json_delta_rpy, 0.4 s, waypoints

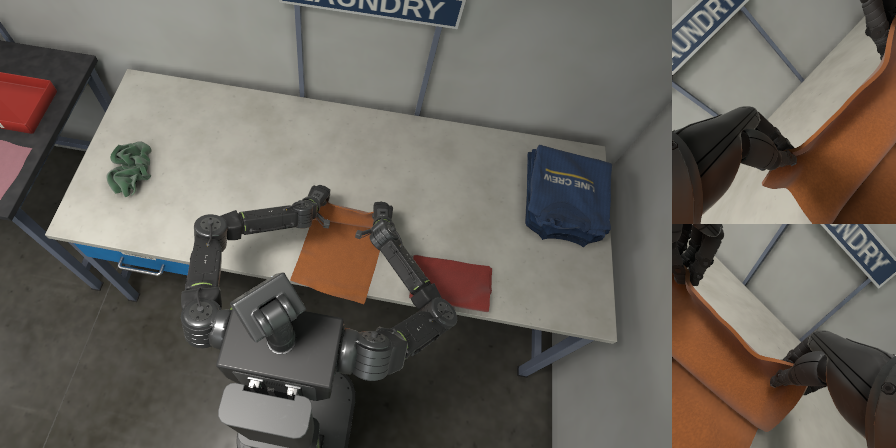R 631 -172 901, 33 5 -94, 94 12 33, 0, tips 14 33 106, 19 46 107, 4 44 107, -11 38 103, -23 40 92. L 652 12 901, 32 -9 -94, -91 23 -33, 0, tips 12 -31 106, 17 -42 105, 3 -41 107, -11 -38 102, -23 -40 92. Base. Camera -220 -154 2467, 45 6 -89, 18 -98 2

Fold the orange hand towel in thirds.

{"right": {"position": {"x": 20.2, "y": -2.8, "z": -0.7}, "rotation": {"roll": -0.1, "pitch": 0.2, "yaw": -0.3}, "grip": 0.01, "thumb": {"thumb_x": 1.1, "thumb_y": 30.5, "thumb_z": -12.8}, "index": {"index_x": -2.7, "index_y": -19.3, "index_z": -8.1}, "middle": {"middle_x": -0.3, "middle_y": -11.2, "middle_z": -5.7}, "ring": {"ring_x": 0.1, "ring_y": -0.2, "ring_z": -0.1}, "little": {"little_x": 0.1, "little_y": 0.0, "little_z": 0.0}}, "left": {"position": {"x": 20.1, "y": -1.1, "z": -1.1}, "rotation": {"roll": 0.1, "pitch": 0.3, "yaw": 0.0}, "thumb": {"thumb_x": 3.6, "thumb_y": -28.5, "thumb_z": -12.5}, "index": {"index_x": -0.2, "index_y": 14.5, "index_z": -5.7}, "middle": {"middle_x": 0.7, "middle_y": 9.3, "middle_z": -4.8}, "ring": {"ring_x": 0.0, "ring_y": -0.5, "ring_z": -0.3}}, "base": {"forward": 0.0, "left": 0.2, "turn_left": 0.0}}
